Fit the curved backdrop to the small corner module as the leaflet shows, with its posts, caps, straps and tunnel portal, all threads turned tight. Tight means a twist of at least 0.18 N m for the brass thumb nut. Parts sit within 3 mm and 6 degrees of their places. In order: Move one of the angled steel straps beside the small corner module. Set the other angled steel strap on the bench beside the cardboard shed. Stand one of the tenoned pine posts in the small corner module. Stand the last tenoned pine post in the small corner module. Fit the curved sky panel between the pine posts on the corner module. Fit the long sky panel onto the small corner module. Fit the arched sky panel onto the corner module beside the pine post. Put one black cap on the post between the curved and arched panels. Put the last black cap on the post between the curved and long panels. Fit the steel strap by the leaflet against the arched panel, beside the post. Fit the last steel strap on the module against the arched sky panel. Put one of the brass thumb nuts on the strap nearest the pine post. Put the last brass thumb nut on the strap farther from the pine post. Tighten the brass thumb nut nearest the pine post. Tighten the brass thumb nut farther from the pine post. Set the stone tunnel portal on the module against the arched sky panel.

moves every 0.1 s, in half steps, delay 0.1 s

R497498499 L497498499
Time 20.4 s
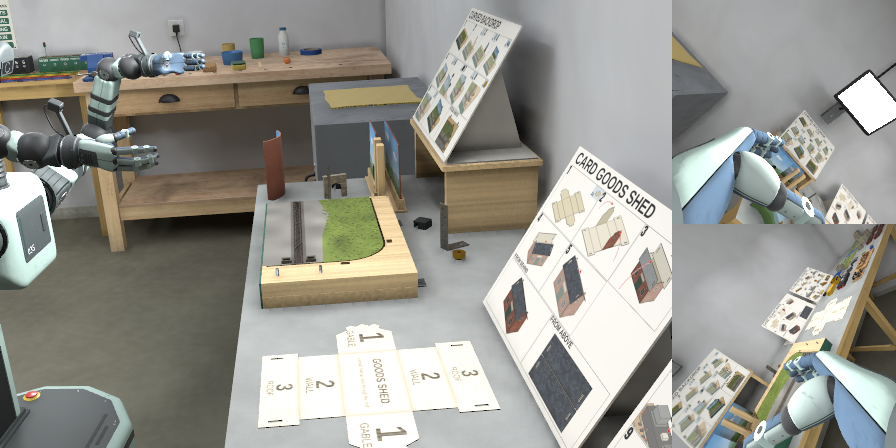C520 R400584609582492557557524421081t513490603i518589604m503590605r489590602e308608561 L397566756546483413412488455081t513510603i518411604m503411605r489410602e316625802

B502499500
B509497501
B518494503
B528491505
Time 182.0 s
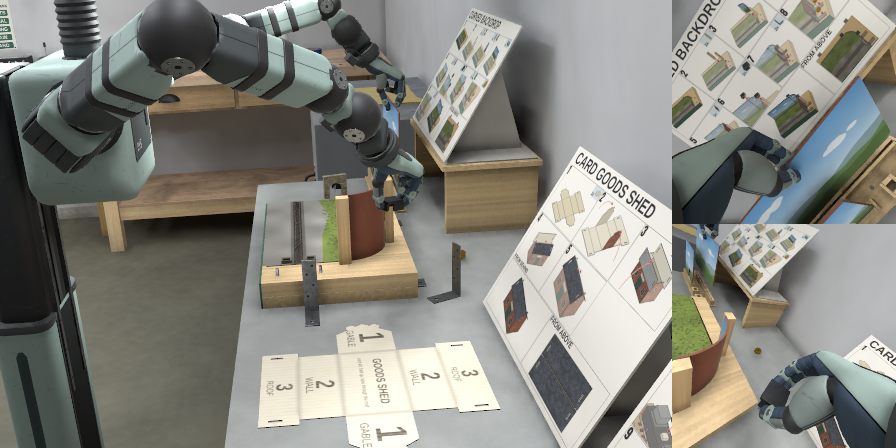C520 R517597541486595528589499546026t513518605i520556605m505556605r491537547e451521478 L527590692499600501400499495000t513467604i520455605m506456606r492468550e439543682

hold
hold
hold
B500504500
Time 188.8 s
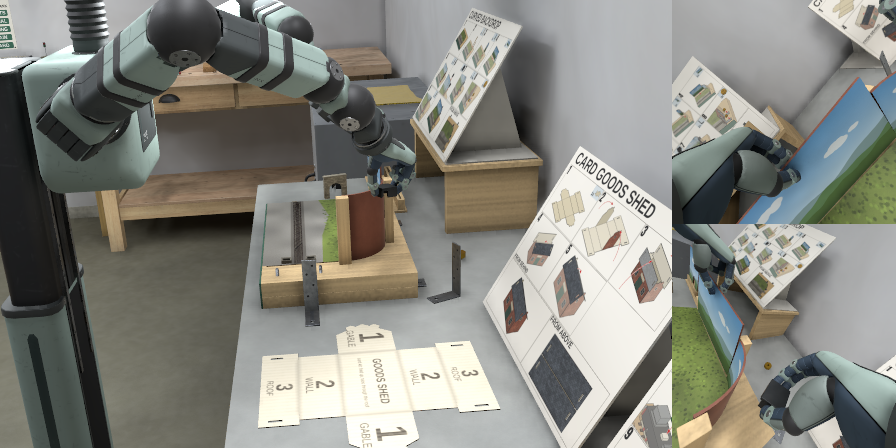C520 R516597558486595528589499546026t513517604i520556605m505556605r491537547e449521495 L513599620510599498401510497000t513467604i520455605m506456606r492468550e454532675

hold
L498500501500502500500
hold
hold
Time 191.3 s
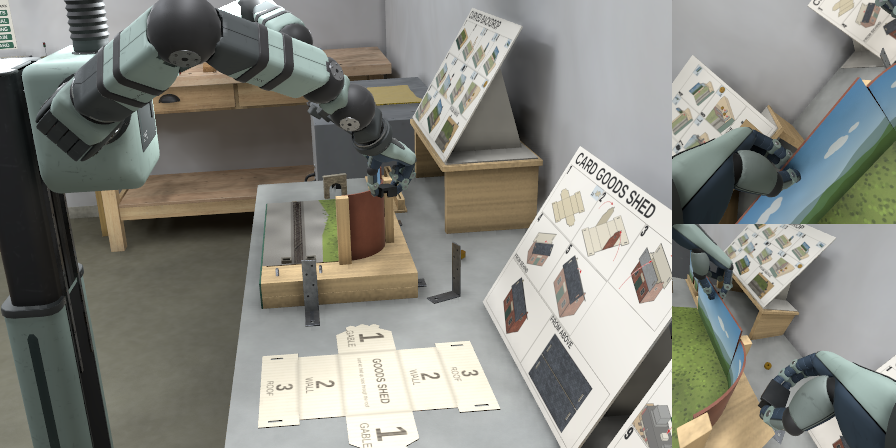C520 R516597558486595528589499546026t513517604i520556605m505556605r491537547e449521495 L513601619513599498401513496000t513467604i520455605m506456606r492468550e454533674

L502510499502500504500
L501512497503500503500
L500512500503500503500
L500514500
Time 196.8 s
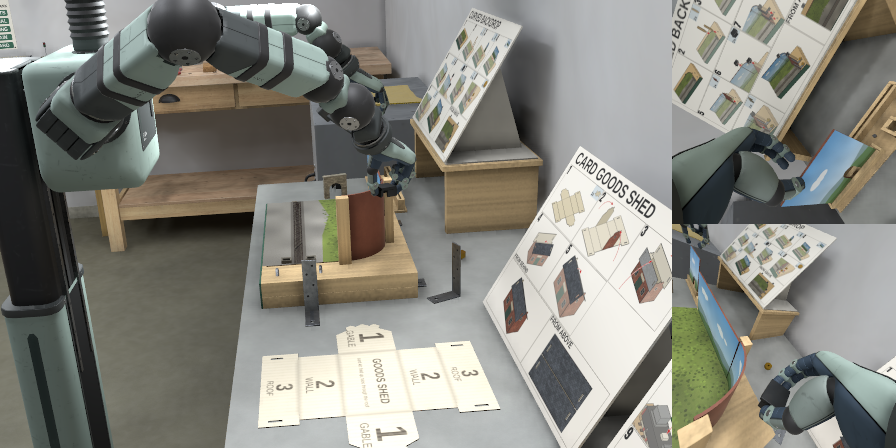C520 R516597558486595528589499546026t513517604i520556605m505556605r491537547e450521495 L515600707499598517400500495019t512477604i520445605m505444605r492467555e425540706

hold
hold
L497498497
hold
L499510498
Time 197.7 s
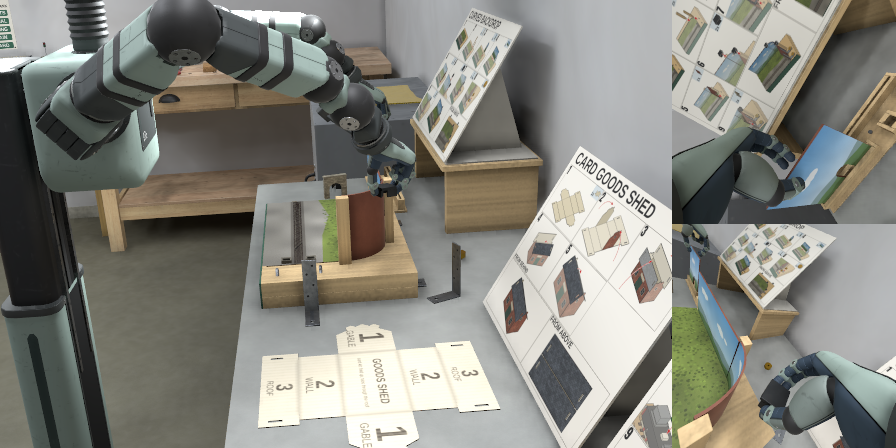C520 R516597558486595528589499546026t513517604i520556605m505556605r491537547e450521495 L516609706497598518400498494019t512477604i520445605m505444605r492467555e427542705

L497512499
hold
hold
hold
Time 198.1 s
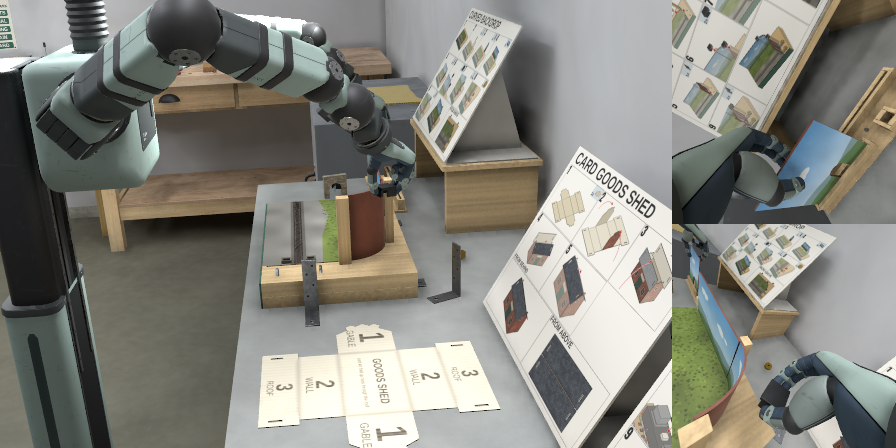C520 R516597558486595528589499546026t513517604i520556605m505556605r491537547e450521495 L516610706497598518400499494019t512477604i520445605m505444605r492467555e427543705

hold
hold
L497496497
hold
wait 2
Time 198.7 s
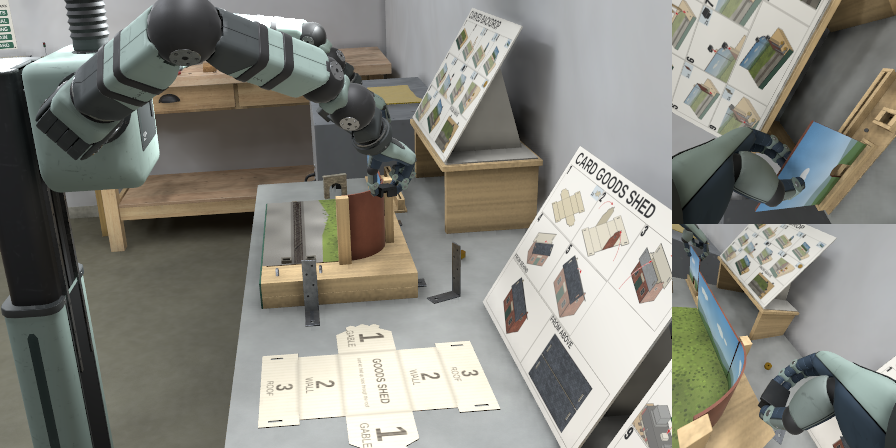C520 R516597558486595528589499546026t513517604i520556605m505556605r491537547e450521495 L516610706498598518400499494019t512477604i520445605m505444605r492467555e427543705

Lt500497500i500502500m500503500
Lt500495500i500504500m500505500
hold
Lt500496500i500504500m500505500
Lt500496500i500504500m500505500
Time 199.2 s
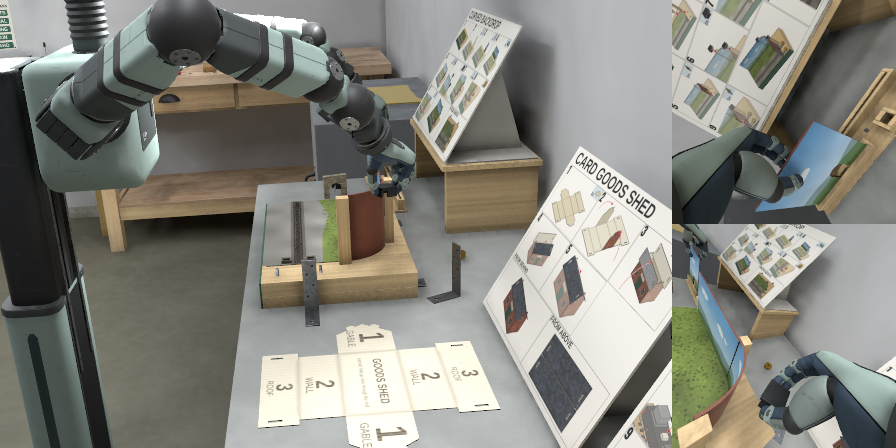C520 R516597558486595528589499546026t513517604i520556605m505556605r491537547e450521495 L516610706497598518400499494011t513472604i520449605m505449605r492467555e427543705

Li500504500m500505500
Lt500496500i500504500m500505500
Lt500496500i500504500m500505500
Lt500496500i500504500m500505500
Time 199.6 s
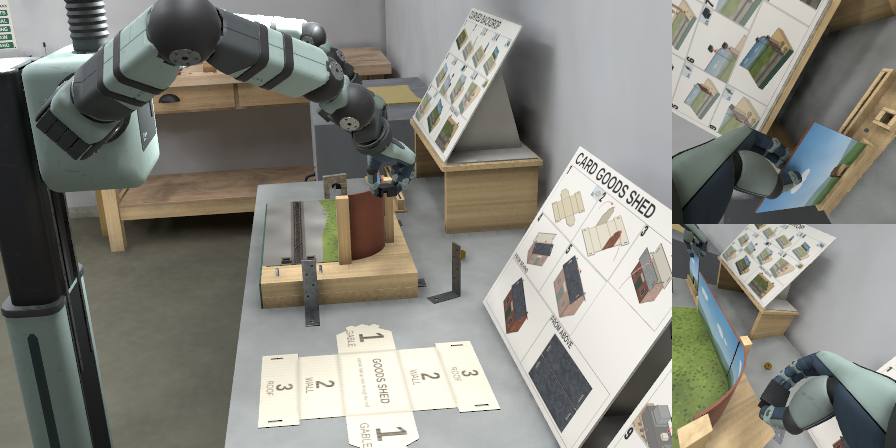C520 R516597558486595528589499546026t513517604i520556605m505556605r491537547e450521495 L516610706497598518400499494002t513468604i520453605m506454606r492467555e427543705

Lt500501500i500505500m500501500
Lt500497499i500501500m500502499
Lt501492497i499501499m499503498r500499499
Lt501487495i499502498m499505497r500500497
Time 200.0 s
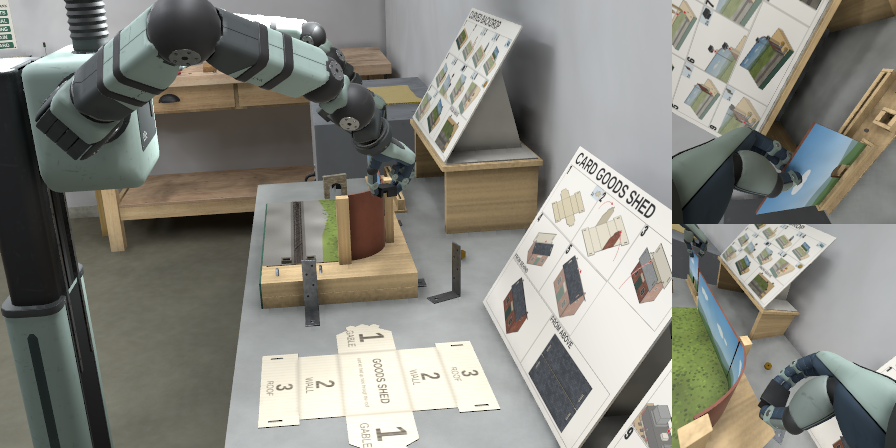C520 R516597558486595528589499546026t513517604i520556605m505556605r491537547e450521495 L516610706497598518400499494000t513469605i520455605m506456606r492466555e427542705

Li499504498
Lm500506497r500500498
Lt501490497r500500498
Lr500500498
Lr500500498
hold
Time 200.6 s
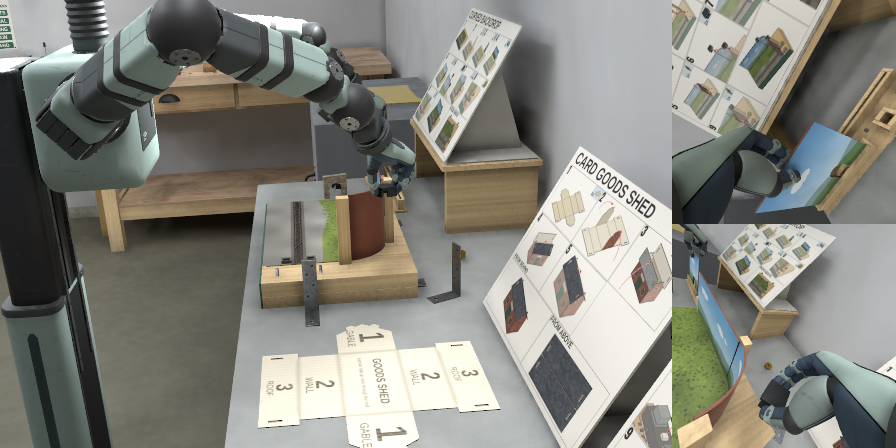C520 R516597558486595528589499546026t513517604i520556605m505556605r491537547e450521495 L516610706498598518400499494000t513467604i520455605m506455605r492466550e427543705

Lr500502499
hold
Lr500502499
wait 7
L497476499
L497456499
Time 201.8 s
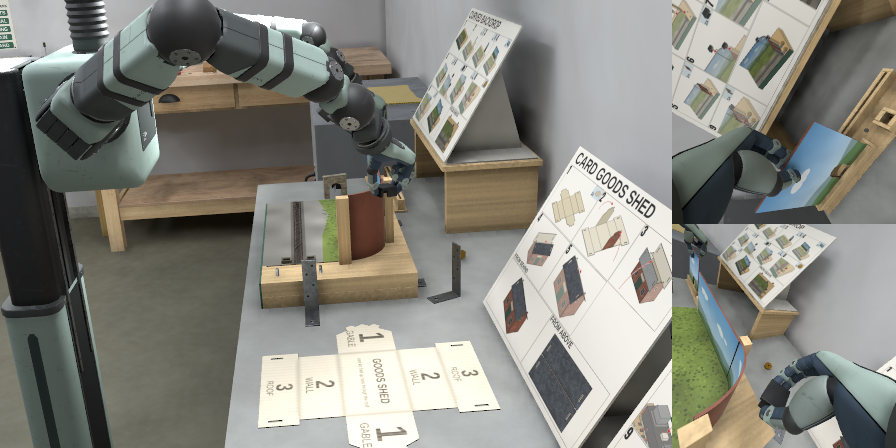C520 R516597558486595528589499546026t513517604i520556605m505556605r491537547e450521495 L516610706497598518400498494000t513467604i520455605m506455605r492468549e427542705

L498456496
L497464497
L497474499
L497482499
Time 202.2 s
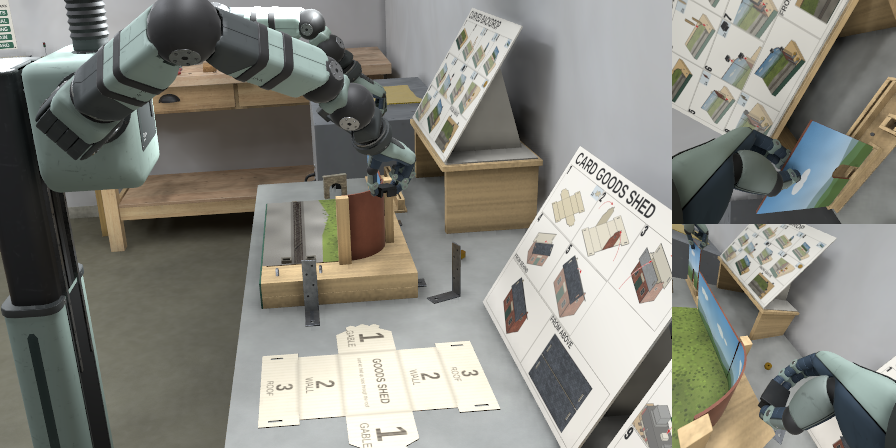C520 R516597558486595528589499546026t513517604i520556605m505556605r491537547e450521495 L516601706498598518400499494000t513467604i520455605m506455605r492468549e426539705

L497490499
L497494499
hold
hold
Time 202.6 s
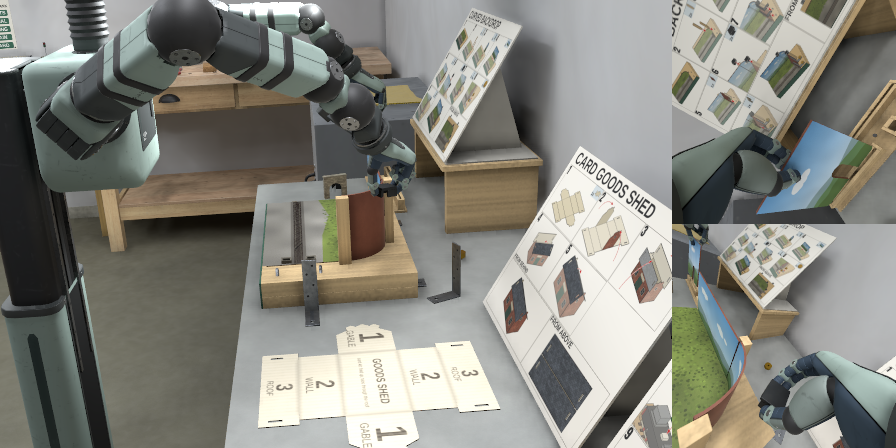C520 R516597558486595528589499546026t513517604i520556605m505556605r491537547e450521495 L516600706498598518400499494000t513467604i520455605m506455605r492468549e426538705

hold
L492484480500506500500
L485472459500512500500
L474476433500520500500
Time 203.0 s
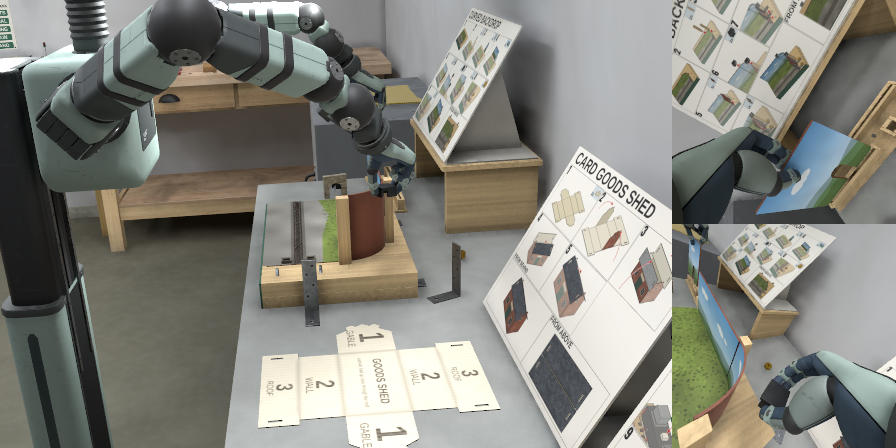C520 R516597558486595528589499546026t513517604i520556605m505556605r491537547e450521495 L515598703498598518400499497000t513467604i520455605m506456605r492468549e425537705

L466484408502528499500e487498505
L464488396502532499500e490504506
L464492398502534499500
L464492396502534499500
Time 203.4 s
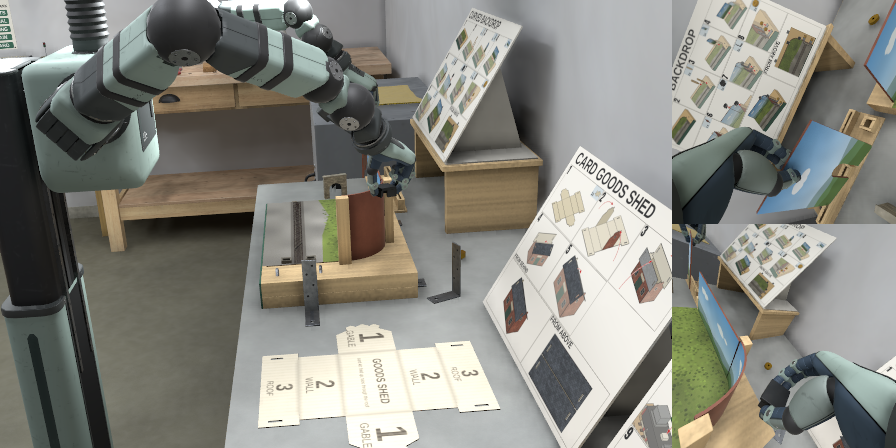C520 R516597558486595528589499546026t513517604i520556605m505556605r491537547e450521495 L509595684503598519402499518000t513467604i520455605m506456605r492468549e422537706

L464490396500532500500
L464492396500532500500
L464490396499534498500
L464490396499534498500
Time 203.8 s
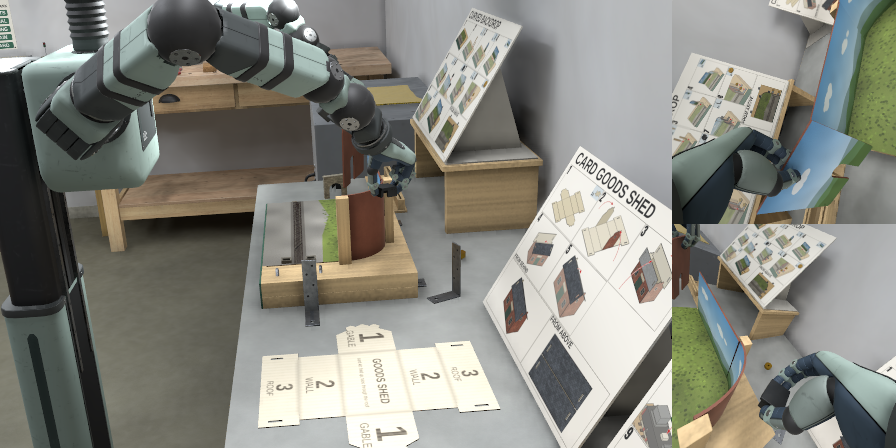C520 R516597558486595528589499546026t513517604i520556605m505556605r491537547e450521495 L502593661508598518410500543000t513467604i520455605m506456605r492468549e424534704

L464492398499532498500
L464492396501532497500e532484474
L464492398502532499500e537484470
L464492398500534500500
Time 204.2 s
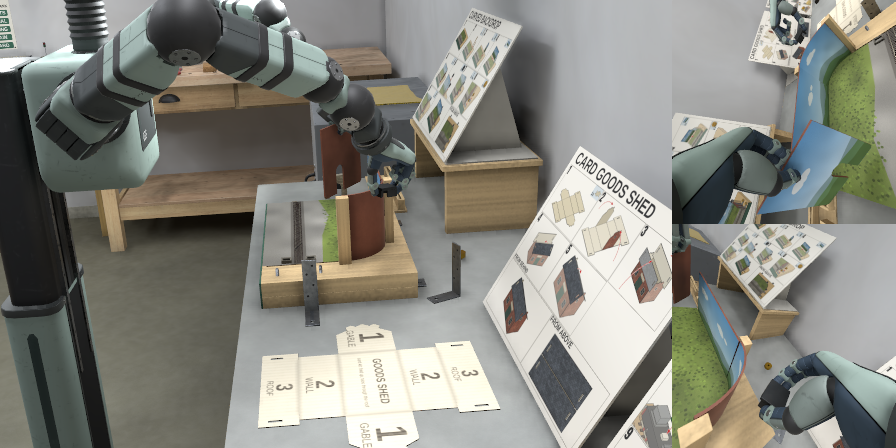C520 R516597558486595528589499546026t513517604i520556605m505556605r491537547e450521495 L495591638514598516423501564000t513467604i520455605m506456605r492468549e431530698

L464490398499534498500
L463490399499532498500
L463492399499532498500
L463492399499534498500e543486446
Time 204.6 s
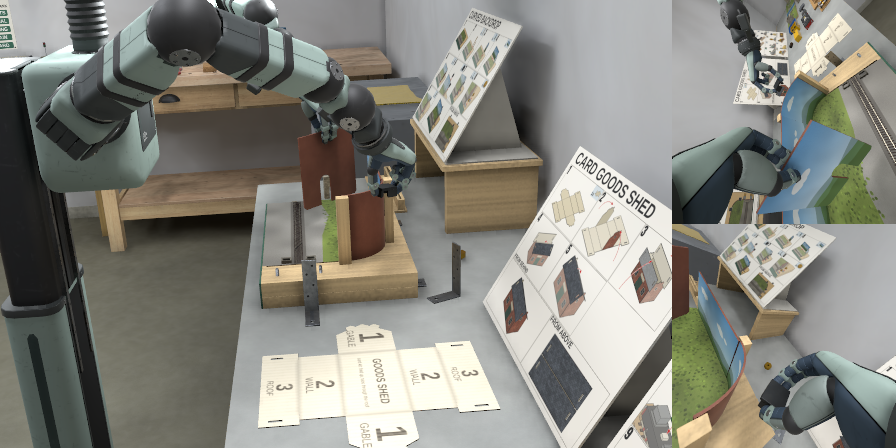C520 R516597558486595528589499546026t513517604i520556605m505556605r491537547e450521495 L487590615519598512442501581000t513467604i520455605m506456605r492468549e439524688

L463492400500534500500e544490443
L464492398497534499500
L465490400497532499500
L463490400499532498500
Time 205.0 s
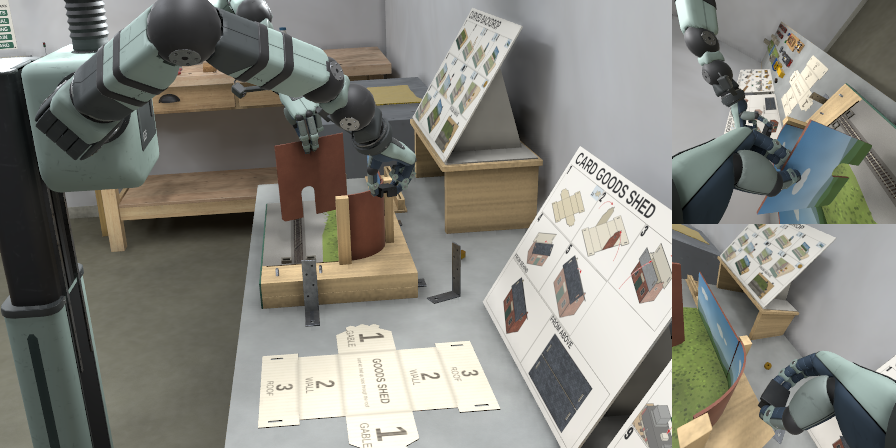C520 R516597558486595528589499546026t513517604i520556605m505556605r491537547e450521495 L480588592522597506465502593000t513467604i520455605m506456605r492468549e448521674

L466494402499532498500
L475512408499532498500e536516431
L489530425497530499500
L497536451497520499500
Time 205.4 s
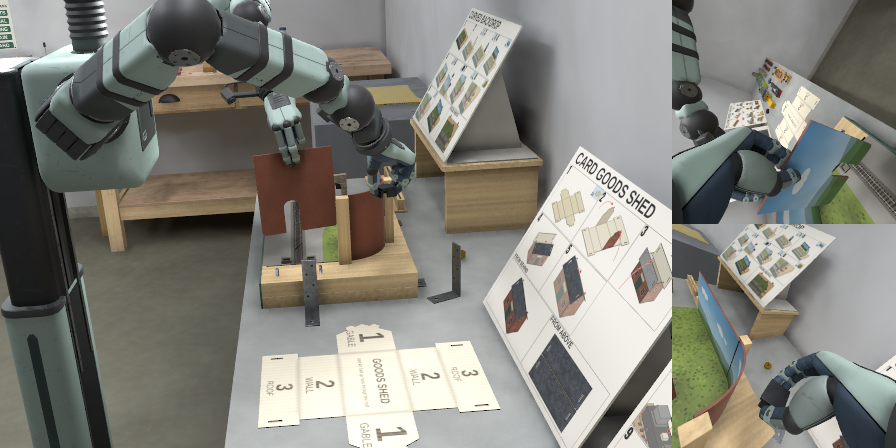C520 R516597558486595528589499546026t513517604i520556605m505556605r491537547e450521495 L475589570524597500488503599000t513467604i520455605m506456605r492468549e456523659

L503532475500510500500
L503522490
L498512496
L497506499497500499500
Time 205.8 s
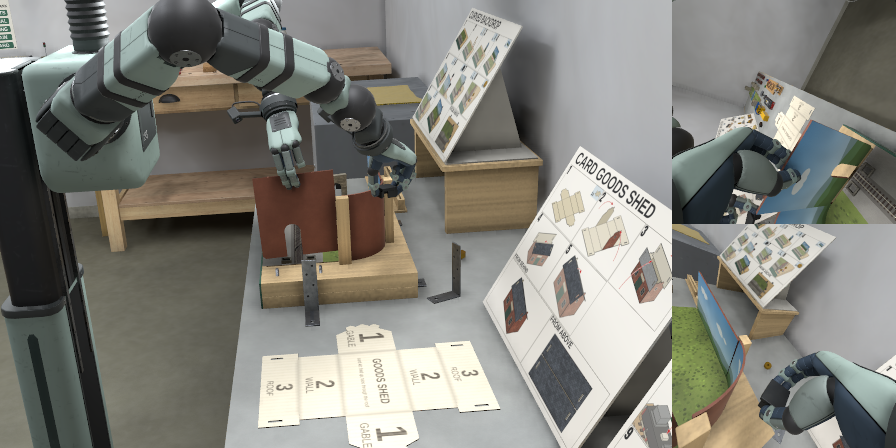C520 R516597558486595528589499547026t513517604i520556605m505556605r491537547e449521495 L476596565523597498496503600000t513467604i520455605m506456605r492468549e458526655

L498502501
hold
hold
hold
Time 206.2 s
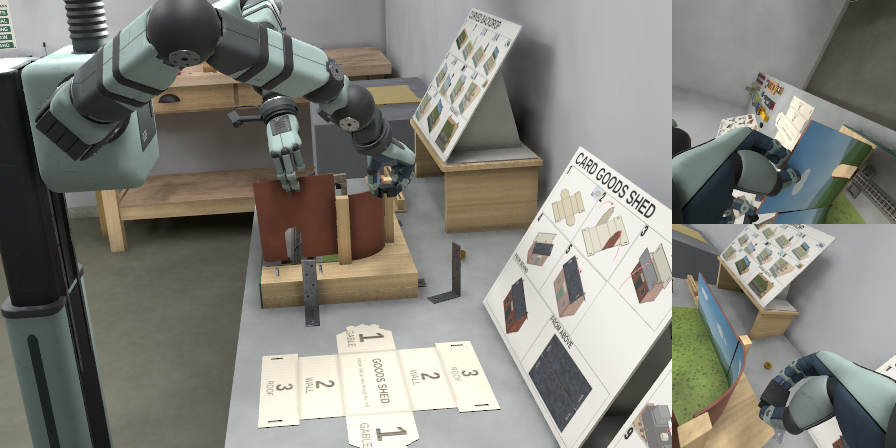C520 R516597558486595528589499546026t513517604i520556605m505556605r491537547e449521495 L476596564524597497496504600000t513467604i520455605m506456605r492468549e459526655

L498498501
hold
hold
hold
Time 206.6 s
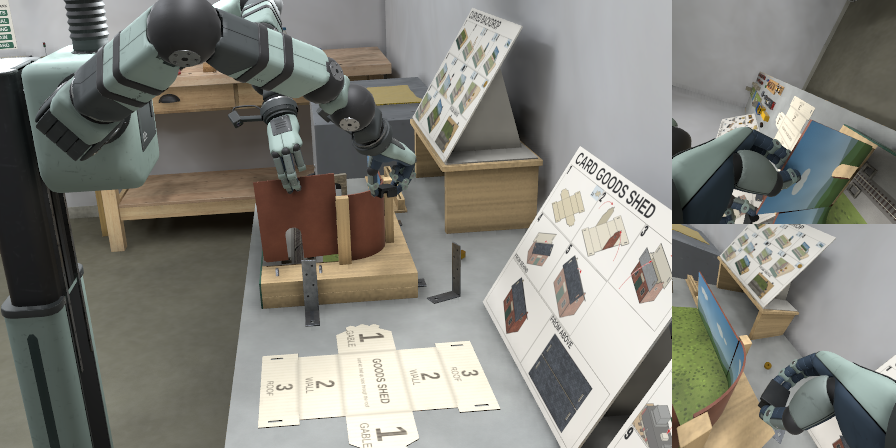C520 R516597558486595528589499546026t513517604i520556605m505556605r491537547e449521495 L476596564524597497496504600000t513467604i520455605m506456605r492468549e459526655

hold
L497498503
L496498506
hold
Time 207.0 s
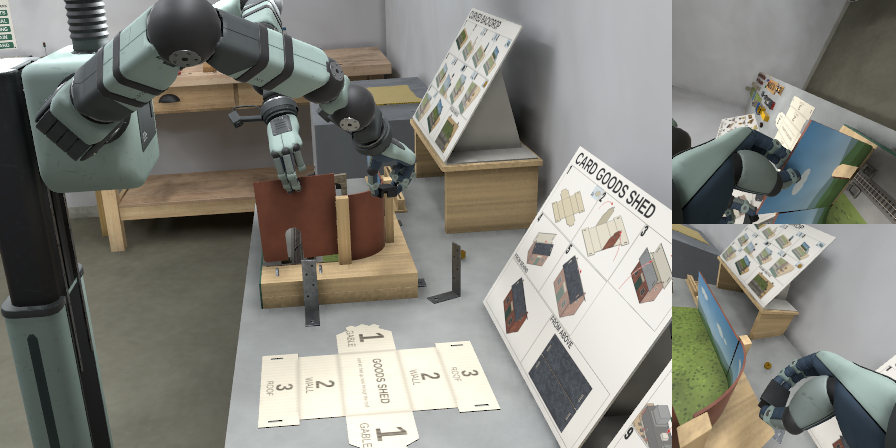C520 R516597558486595528589499546026t513517604i520556605m505556605r491537547e450521495 L476596564524597497496504600000t513467604i520455605m506456605r492468549e458526655

hold
hold
L499500503500502500500
L501500502499506498500
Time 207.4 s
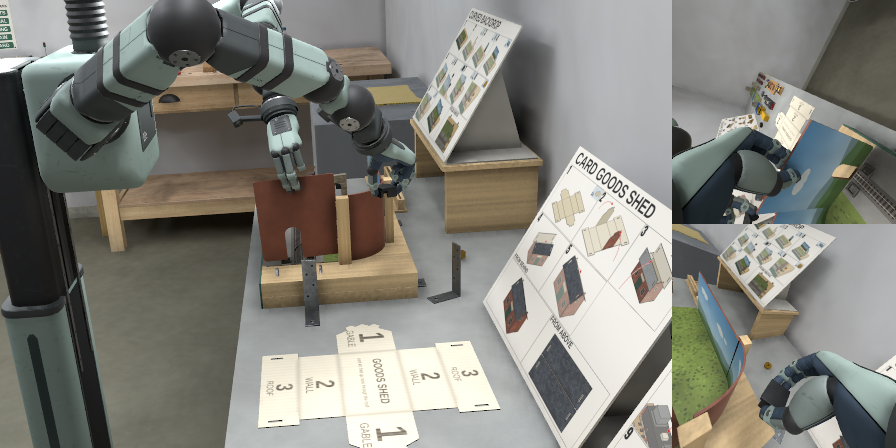C520 R516597558486595528589499546026t513517604i520556605m505556605r491537547e450521495 L476596565524597497496504600000t513467604i520455605m506456605r492468549e458527656

L502500504499506498500
L502500504497504499500
L502500504
L501502502500502500500
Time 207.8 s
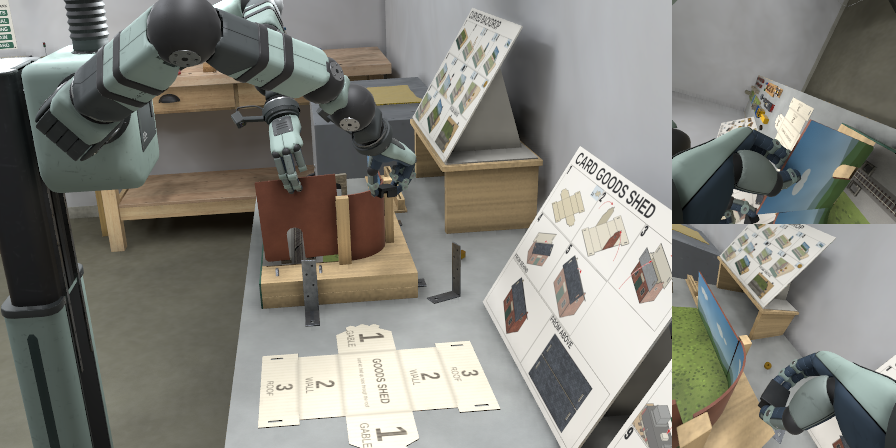C520 R516597558486595528589499546026t513517604i520556605m505556605r491537547e450521495 L476597565524597495500505600000t513467604i520455605m506456605r492468549e459528657

hold
L498500501
hold
hold
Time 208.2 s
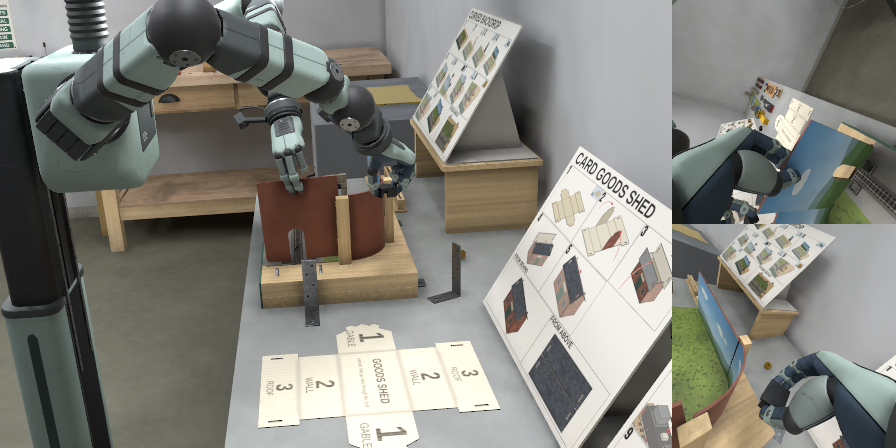C520 R516597558486595528589499546026t513517604i520556605m505556605r491537547e450521495 L477597565524597495500505600000t513467604i520455605m506456605r492468549e459528656

hold
hold
hold
L498500501497498499500
L496502502
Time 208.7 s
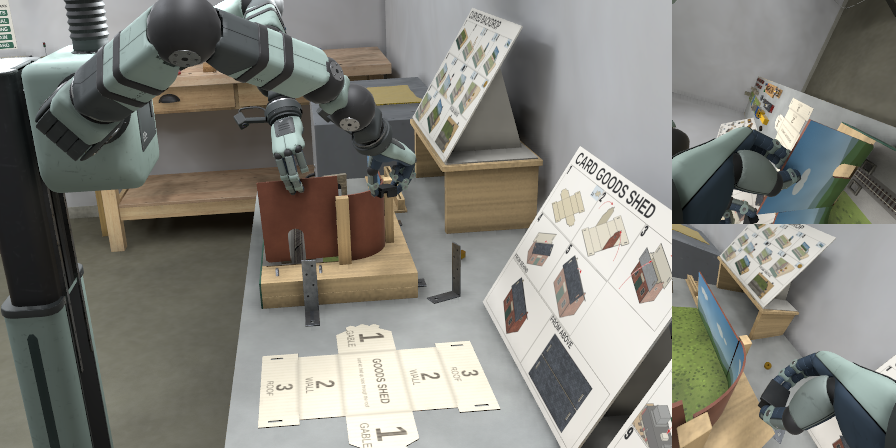C520 R516597558486595528589499546026t513517604i520556605m505556605r491537547e449521495 L477597565524597495500505600000t513467604i520455605m506455605r492468549e459528657

L496504502497498499500
L497504499497498499500
L497504499497498499500
L498502501499498498500
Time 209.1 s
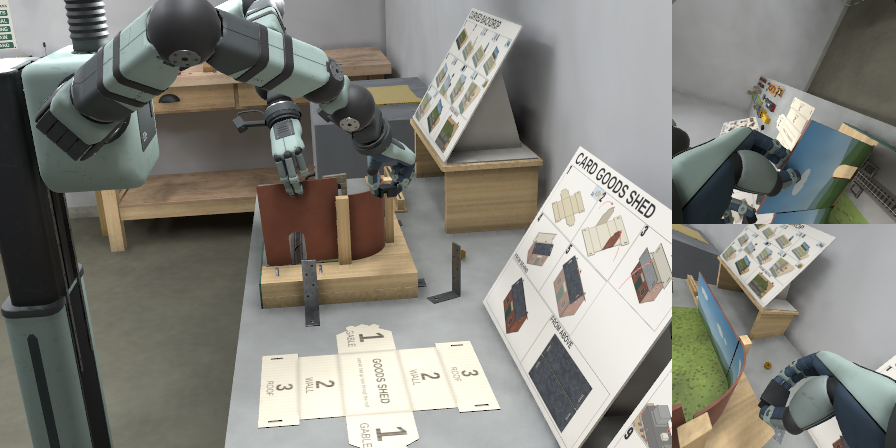C520 R516597558486595528589499546026t513517604i520556605m505556605r491537547e449521495 L477599564525597493498507600000t513467604i520455605m506456605r492468549e459529657

hold
L496500502500498500500
L496502502
hold
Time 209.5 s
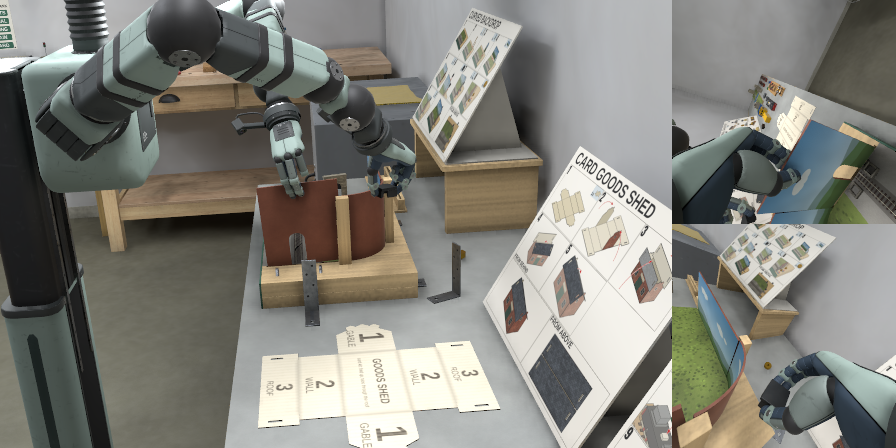C520 R516597558486595528589499546026t513517604i520556605m505556605r491537547e449521495 L477599564525597494497507600000t513467604i520455605m506455605r492468549e459529656

hold
hold
L498498501
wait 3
L497498503
L497500503500502500500
L497502503
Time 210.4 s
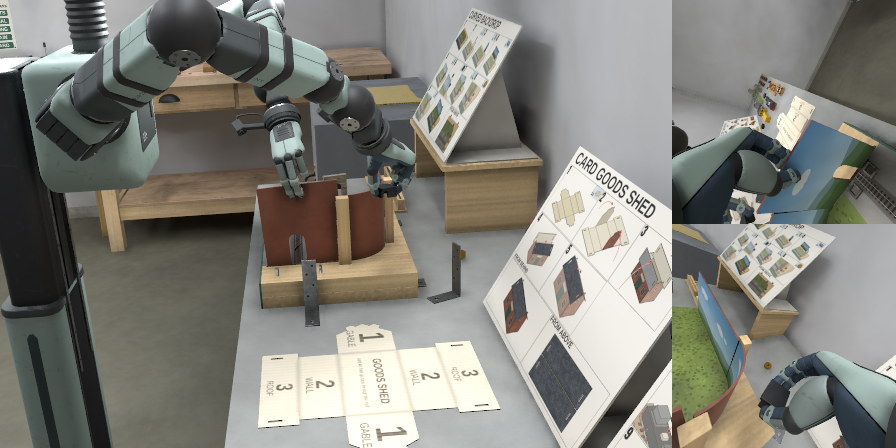C520 R516597558486595528589499546026t513517604i520556605m505556605r491537547e449521495 L477599564525597494498507600000t513467604i520455605m506455605r492468549e459529656

L499504503
L499504503
L496504502
L496502502
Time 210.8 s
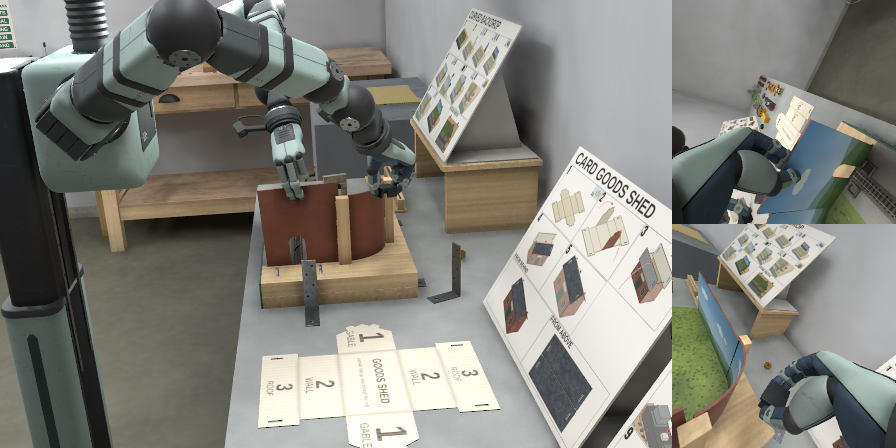C520 R516597558486595528589499546026t513517604i520556605m505556605r491537547e450521495 L477601564525597494498507600000t513467604i520455605m506456605r492468549e460530657

L496502502
hold
hold
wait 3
L501502502499500503500
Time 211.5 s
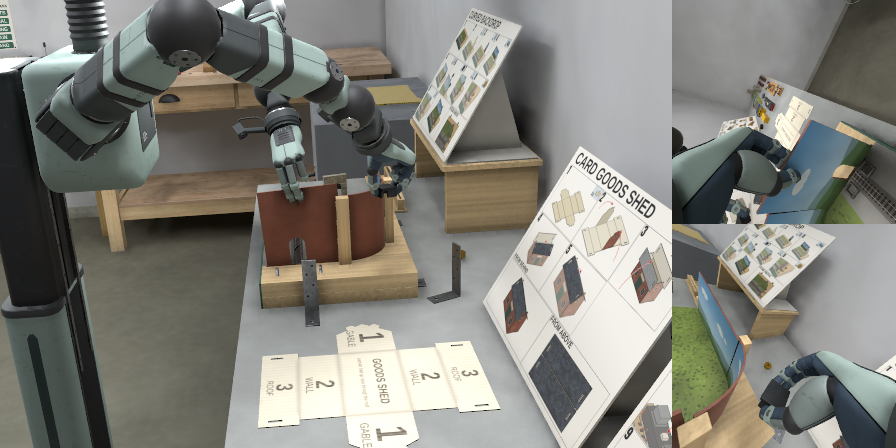C520 R516597558486595528589499546026t513517604i520556605m505556605r491537547e449521495 L477601564525597494498507600000t513467604i520455605m506456605r492468549e460530656

L504508500500500506500
L504512500500500506500
L504512498502502506500
L504514500502500504500
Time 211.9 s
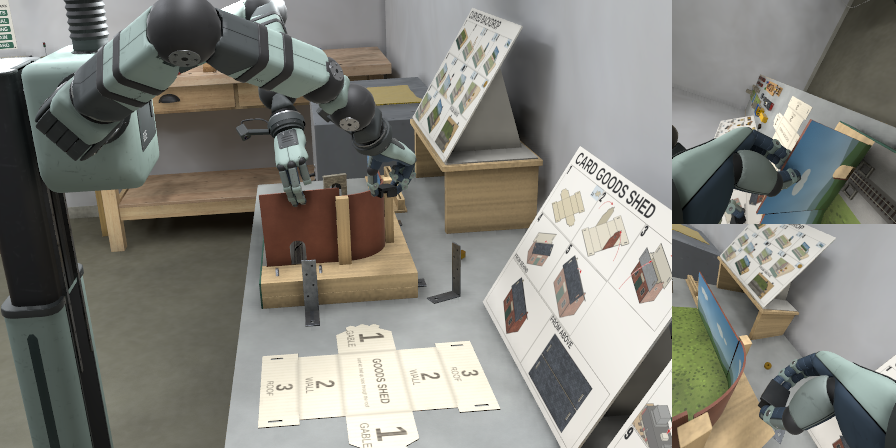C520 R516597558486595528589499546026t513517604i520556605m505556605r491537547e450521495 L478603564521598494498507600000t513467604i520455605m506456605r492468549e461532655

L501516502502500504500
L498508501
hold
hold
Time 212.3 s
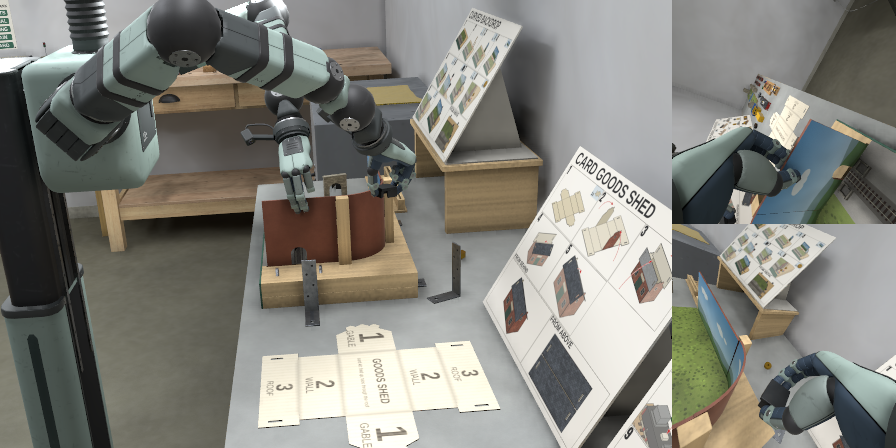C520 R516597558486595528589499547026t513517604i520556605m505556605r491537547e449521495 L478606564519598495498505600000t513467604i520455605m506456605r492468549e461533655

Lt500495498i499502499m500503498
Lt501500500i500501500m500501500
Lt500501500i500499500m500499500
hold
Lt500501500i500498500m500498500
Li500498500
Lt500505500i500495500m500495500
Lt500506500i500494500m500492500r500499503
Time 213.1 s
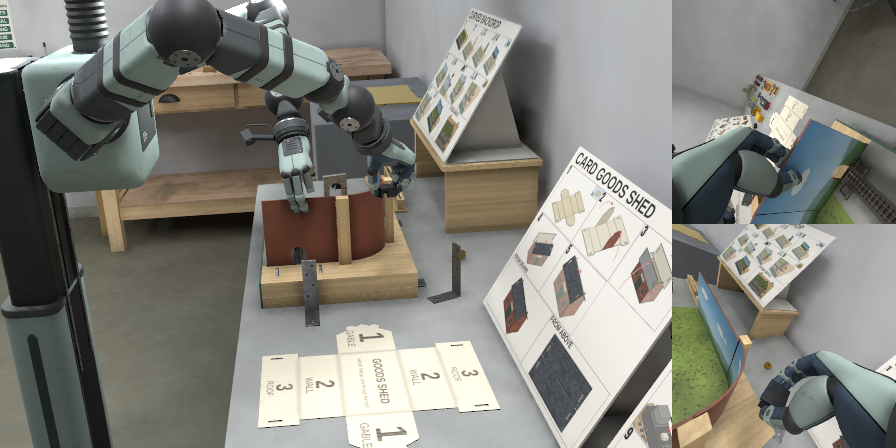C520 R516597558486595528589499546026t513517604i520556605m505556605r491537547e450521495 L478606564519598495498505600005t513470605i520452605m506453606r492468549e461534655

Lm499493500r500499504
Lm499496500
Li500498500r500499504
Lr500499503
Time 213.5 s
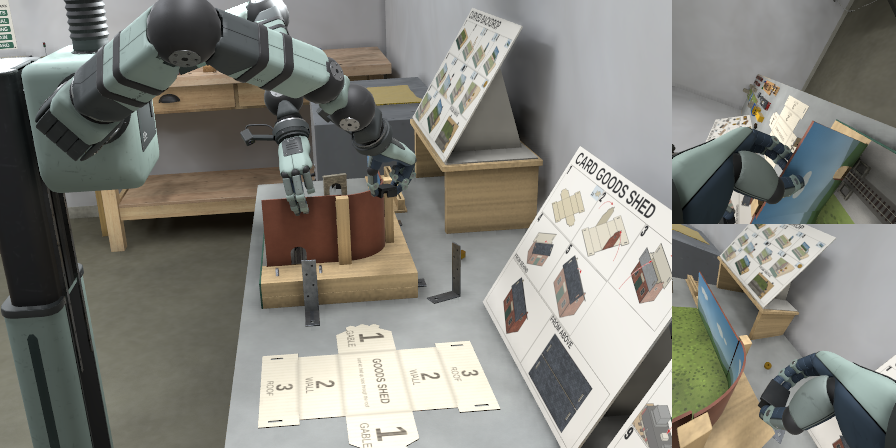C520 R516597558486595528589499546026t513517604i520556605m505556605r491537547e449521495 L478606564519598495498505600015t513475605i520447605m505446606r492467553e461534655

Lr500499502
hold
L499492503
L499480503e498498505
L496470502
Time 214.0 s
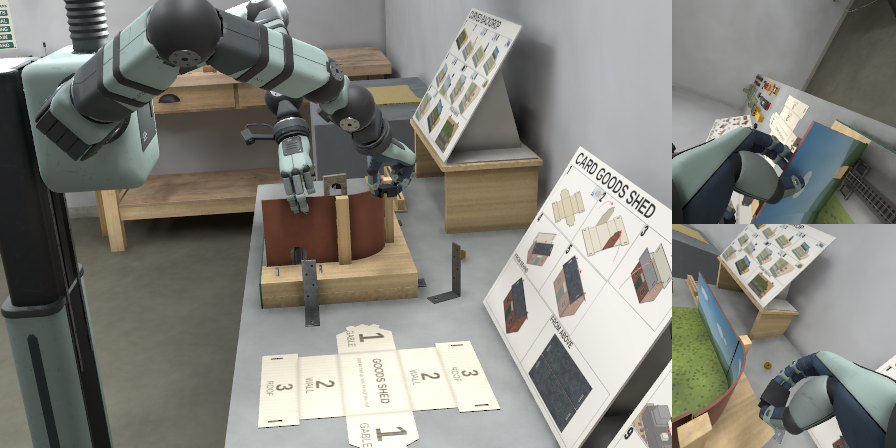C520 R516597558486595528589499546026t513517604i520556605m505556605r491537547e449521495 L479605564519598495498505600016t513475605i520446605m505446606r492467555e461533655

L496464502
L496470502
L496486502
hold
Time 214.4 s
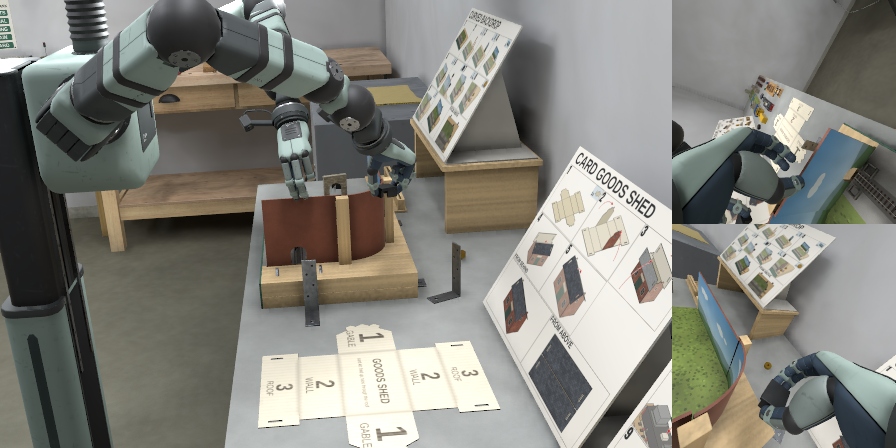C520 R516597558486595528589499546026t513517604i520556605m505556605r491537547e449521495 L478599564519598495498505600016t513475605i520446605m505446606r492467555e460530655

L499498503
hold
R496484502 L499484503
R496460502 L496460502
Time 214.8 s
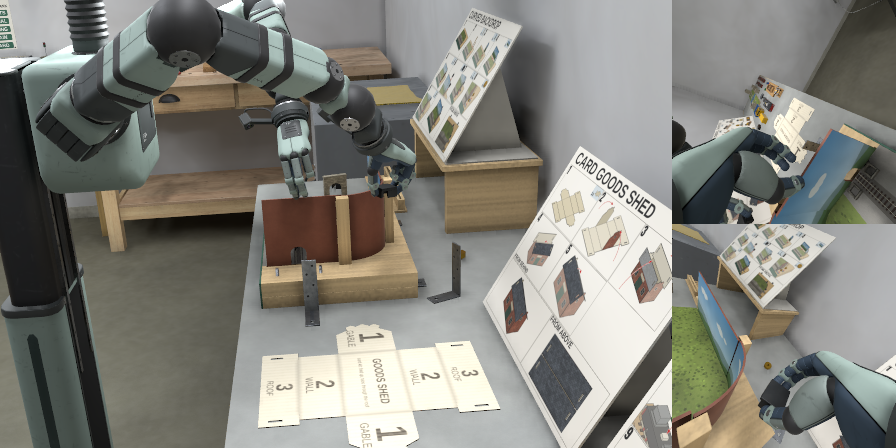C520 R516597558486595528589499546026t513517604i520556605m505556605r491537547e449521495 L478598564519598495498505600016t513475605i520446605m505446606r492467555e459529656

R496444502 L496444502
R496442502 L496442502
R498456501 L496456502
R499478503 L499480503
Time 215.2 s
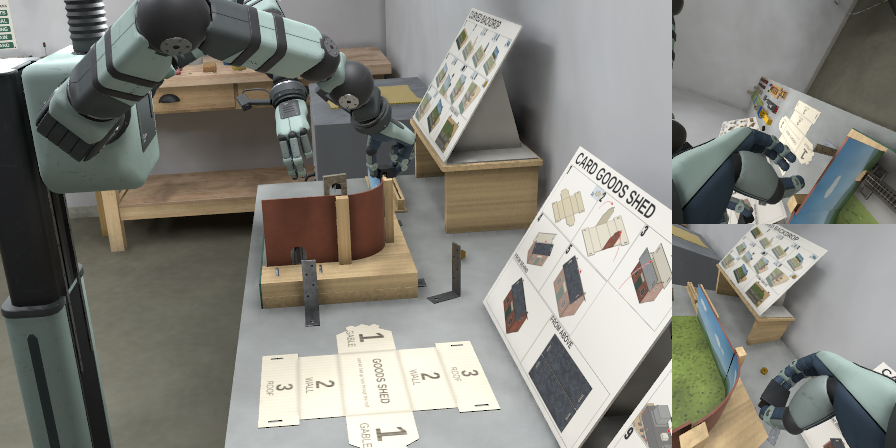C520 R516586558486595528588499547026t513517604i520556605m505556605r491537547e445516495 L478587563519598495498506600016t513475605i520446605m505446606r492467555e456522656

L499496503
hold
hold
L496498502
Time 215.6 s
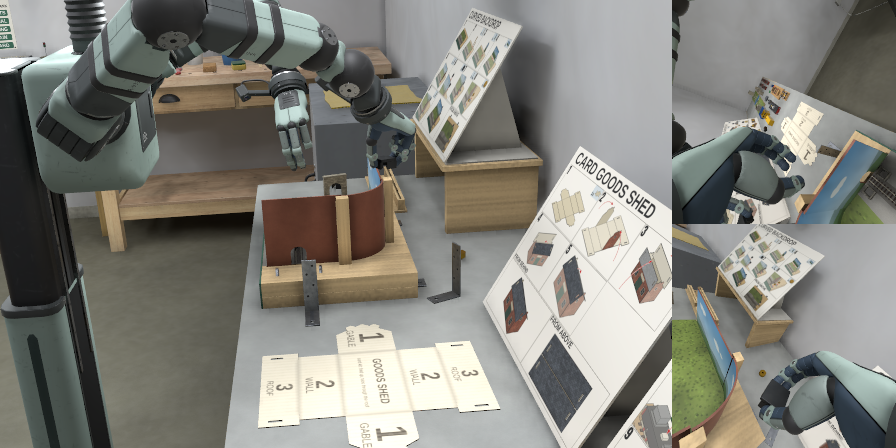C520 R516584558486595528589499546026t513517604i520556605m505556605r491537547e445516495 L479586564519598495498505600016t513475605i520446605m505446606r492467555e456522656

hold
R495498504
R496498506
R498498505
